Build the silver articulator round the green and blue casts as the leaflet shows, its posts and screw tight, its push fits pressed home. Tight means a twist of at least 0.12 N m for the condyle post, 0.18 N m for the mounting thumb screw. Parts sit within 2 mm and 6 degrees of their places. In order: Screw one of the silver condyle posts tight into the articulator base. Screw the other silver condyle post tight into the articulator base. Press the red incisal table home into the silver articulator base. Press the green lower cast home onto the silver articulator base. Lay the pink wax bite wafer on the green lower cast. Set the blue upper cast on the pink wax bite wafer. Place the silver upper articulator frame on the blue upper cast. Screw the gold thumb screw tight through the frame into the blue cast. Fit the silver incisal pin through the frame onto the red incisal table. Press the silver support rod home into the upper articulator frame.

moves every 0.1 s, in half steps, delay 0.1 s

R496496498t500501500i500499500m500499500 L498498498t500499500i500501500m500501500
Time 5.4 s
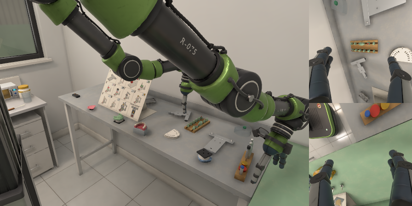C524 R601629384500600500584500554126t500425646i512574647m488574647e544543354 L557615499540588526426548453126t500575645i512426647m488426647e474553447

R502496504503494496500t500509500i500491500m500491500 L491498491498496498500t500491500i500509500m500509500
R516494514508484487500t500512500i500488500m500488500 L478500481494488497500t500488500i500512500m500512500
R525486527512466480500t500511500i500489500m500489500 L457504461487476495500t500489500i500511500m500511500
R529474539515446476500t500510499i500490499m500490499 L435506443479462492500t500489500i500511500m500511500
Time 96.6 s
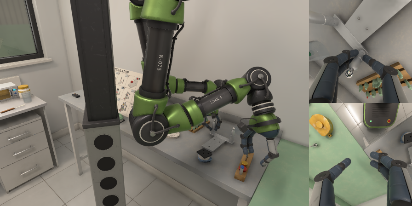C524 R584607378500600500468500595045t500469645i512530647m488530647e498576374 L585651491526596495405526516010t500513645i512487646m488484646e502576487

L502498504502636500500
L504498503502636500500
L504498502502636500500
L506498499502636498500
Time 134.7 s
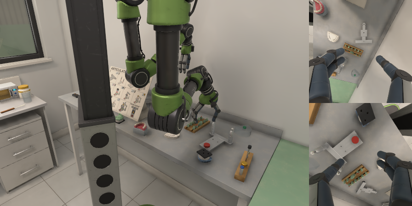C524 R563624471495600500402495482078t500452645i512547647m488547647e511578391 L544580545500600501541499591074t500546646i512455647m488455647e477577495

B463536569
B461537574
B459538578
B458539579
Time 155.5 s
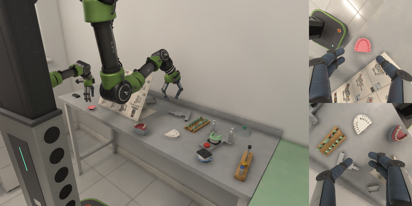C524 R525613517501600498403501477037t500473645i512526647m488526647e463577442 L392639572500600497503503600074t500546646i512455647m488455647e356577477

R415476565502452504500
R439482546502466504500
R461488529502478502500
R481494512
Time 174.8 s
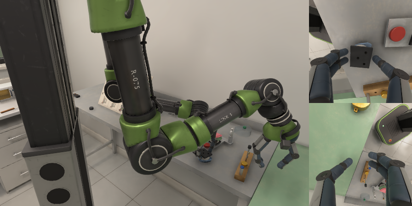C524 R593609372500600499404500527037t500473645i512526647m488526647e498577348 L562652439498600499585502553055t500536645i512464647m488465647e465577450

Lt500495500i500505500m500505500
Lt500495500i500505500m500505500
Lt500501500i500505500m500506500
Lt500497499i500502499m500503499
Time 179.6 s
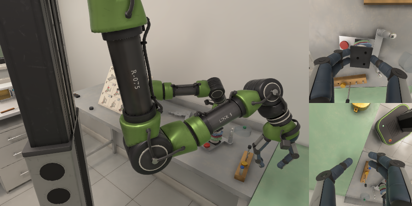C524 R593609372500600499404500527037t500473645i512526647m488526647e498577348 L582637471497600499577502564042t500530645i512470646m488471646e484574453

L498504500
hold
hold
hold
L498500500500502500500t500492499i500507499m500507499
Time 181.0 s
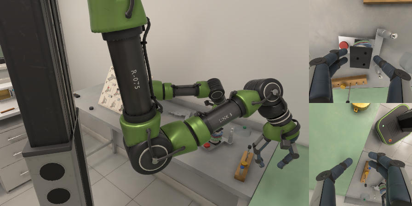C524 R593609372500600499404500527037t500473645i512526647m488526647e498577348 L582638471497600499577502564061t500540645i512461646m488462647e484574453

L496478500500498500500
L495464507
L490456517500496500500
L481456543500492500500
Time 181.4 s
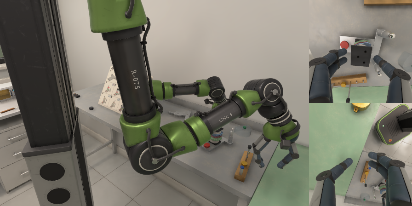C524 R593609372500600499404500527037t500473645i512526647m488526647e498577348 L582635472498600499577502564062t500540646i512461646m488461647e484574453

L470462570500486500500
L458476600500480500500
L448490621500476500500
L440502634500474500500
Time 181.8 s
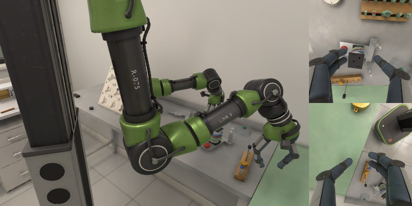C524 R593609372500600499404500527037t500473645i512526647m488526647e498577348 L578628482498600499572502570062t500540646i512461646m488461647e481575455

L434510639500474500500
L432514639500474500500
L432518637500472500500
L432520637500472500500
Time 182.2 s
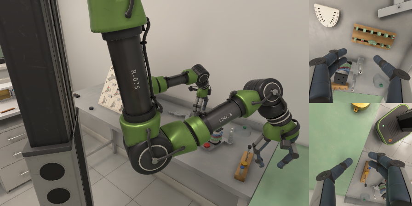C524 R593609372500600499404500527037t500473645i512526647m488526647e498577348 L567630506498600498560503580062t500540646i512461646m488461647e478575459

L432520635500472500500
L432520635502474500500
L433520629502474500500
L443520614502476500500
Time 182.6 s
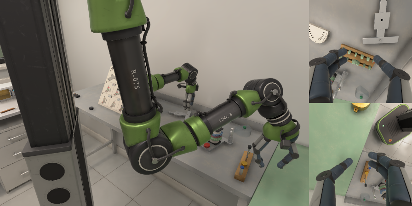C524 R593609372500600499404500527037t500473645i512526647m488526647e498577348 L555634531499600496545504589062t500540646i512461646m488461647e478575465

L453520592500480500500
L469516562502488502500
L480514535502494502500
hold
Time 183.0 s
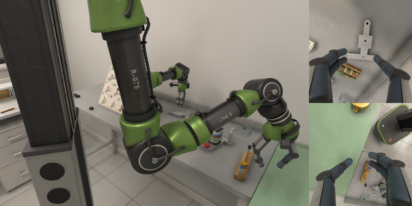C524 R593609372500600499404500527037t500473645i512526647m488526647e498577348 L546637548499600496534504594062t500540646i512461646m488461647e480573472

L494502503
hold
hold
hold
L502506498
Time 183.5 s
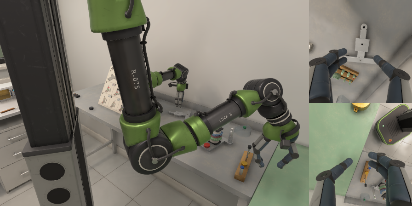C524 R593609372500600499404500527037t500473645i512526647m488526647e498577348 L545639550499600497533504594062t500540646i512461646m488461647e480572473

L502518500
L504534500
L504548500500500498500
L504560500
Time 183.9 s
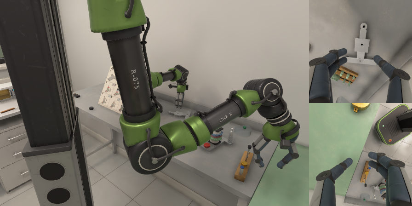C524 R593609372500600499404500527037t500473645i512526647m488526647e498577348 L546642550498600497533504594062t500540646i512461646m488461647e481572474

L500564498
L498560498
L498550498
L500534498
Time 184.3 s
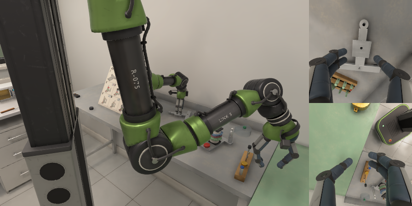C524 R593609372500600499404500527037t500473645i512526647m488526647e498577348 L546653550499600496533504594062t500540646i512461646m488461647e483571476

L498520498
L500508498
L498502498
hold
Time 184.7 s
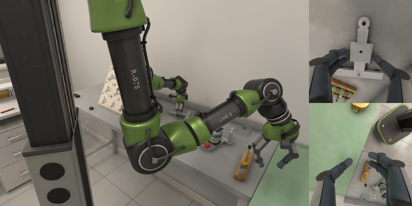C524 R593609372500600499404500527037t500473645i512526647m488526647e498577348 L546658551499600496533504594062t500540646i512461646m488461647e485570478

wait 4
L500496498
hold
hold
hold
Lt500496500i500504500m500504500
L498498498t500495500i500505500m500505500
Lm500505500
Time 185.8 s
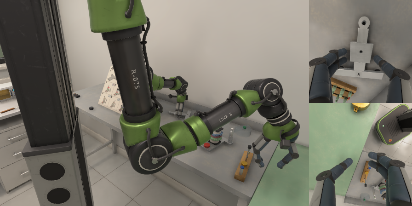C524 R593609372500600499404500527037t500473645i512526647m488526647e498577348 L546658550499600497533504594061t500539646i512461646m488461647e485570478

Lt500495500i500505500m500505500
Lt500495500i500505500m500505500
Lt500494500i500505500m500505500
Lt500494500i500505500m500505500
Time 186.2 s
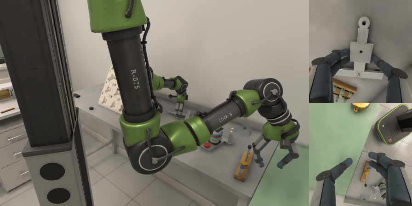C524 R593609372500600499404500527037t500473645i512526647m488526647e498577348 L546658550499600497533504594049t500533646i512467646m488467647e485570477

Lt500499500i500505500m500506500
Lt500493498i500504499m500505499
Lt500482494i500512497m500513496
Lt500471489i500520494m500520494
Lt500470488i500522493m500523493
Li500523493m500524493
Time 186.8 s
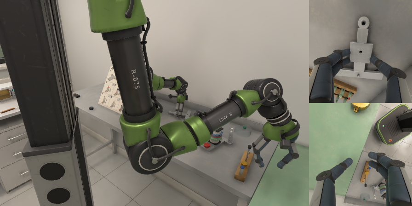C524 R593609372500600499404500527037t500473645i512526647m488526647e498577348 L546658550499600496533504594042t500529645i512470646m488470647e485570477

hold
hold
L498494498
L498492498
L498486498
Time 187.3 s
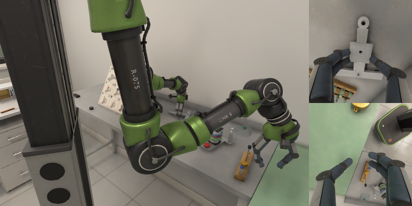C524 R593609372500600499404500527037t500473645i512526647m488526647e498577348 L546658550499600496533504594042t500529645i512470646m488470647e485570478

L498480496
L500468496
L500456496
L500440496
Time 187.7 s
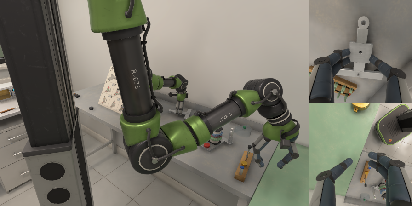C524 R593609372500600499404500527037t500473645i512526647m488526647e498577348 L546654550499600497533503594042t500529645i512470646m488470647e484571476

L501430494500498500500
L510428479500490500500
L519434459500482500500
L534442429500470500500
